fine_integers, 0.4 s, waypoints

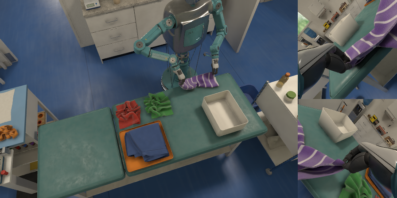R 433 -324 871, 0 0 -100, 100 4 0, 1, tips 14 41 123, 21 56 125, 3 58 126. L 428 54 748, 16 -6 -98, -91 38 -17, 0, tips 14 -44 122, 21 -52 125, 4 -51 123. Base. Camera 1273 -982 2253, -50 21 -84, 48 88 -7
43333,-32351,87092,21764,22624,13,77,1432,4119,12274,2142,5641,12521,349,5751,12566,42827,5435,74766,-16879,25220,-2187,0,1433,-4416,12241,2060,-5170,12519,375,-5070,12340,0,0,0

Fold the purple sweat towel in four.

43857,-30707,91349,21868,22529,15,31,1925,6822,10961,1957,3582,11520,444,4566,11994,43681,7912,83167,-18174,24680,-1449,0,1888,-6893,11001,1964,-3167,11488,476,-4352,11978,9,-13,-4
